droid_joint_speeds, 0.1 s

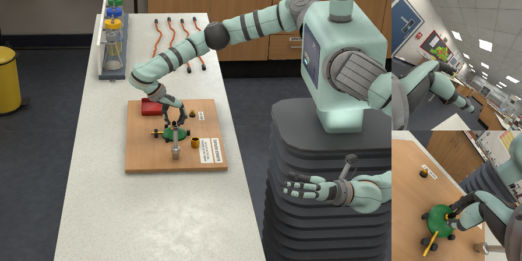R joints 67 29 -69 50 147 -135 -95, 469 -187 70, 0 -1 -100, -100 2 0, 20, tips 13 23 104, 20 56 106, 5 56 105. L joints -55 28 30 130 37 25 77, 234 486 291, 92 -37 11, -32 -90 -30, 81, tips 13 10 103, 18 -89 104, 3 -89 105. Torso joints 323. Base. Camera 555 1698 1145, -7 -86 -51, -100 8 1

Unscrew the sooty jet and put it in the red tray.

[-0.32, 0.48, 0.31, 0.48, -0.18, 1.19, 0.92, 0.74, 0.000, 0.000, 0.000, 0.000, 0.000, 0.000, 0.000, 0.000, 0.000, 0.00, 0.00, 0.00, 0.00, 0.00, 0.00, 0.00, 0.00, 0.000, 0.000, 0.000, 0.000, 0.000, 0.000, 0.000, 0.000, 0.000, 0.000, 0.000, 0.000, 0.00]
